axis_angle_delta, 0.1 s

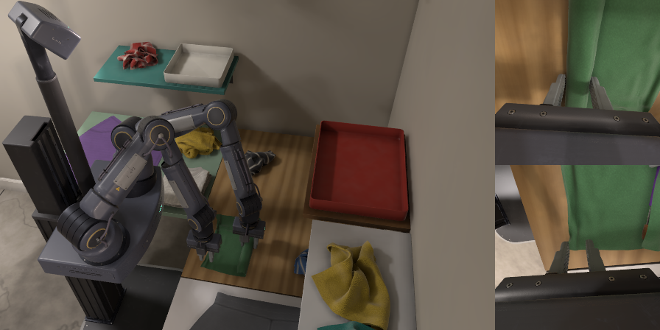R 357 -33 787, 0 0 -100, 100 -5 0, 26. L 493 65 764, -2 0 -100, -100 6 2, 38. Base. Camera 681 -927 2154, -13 70 -70, 99 16 -2

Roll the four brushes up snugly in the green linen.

left position: 0.1 -0.1 0.0; gripper: 3.4
base: 0.0 0.0 0.0
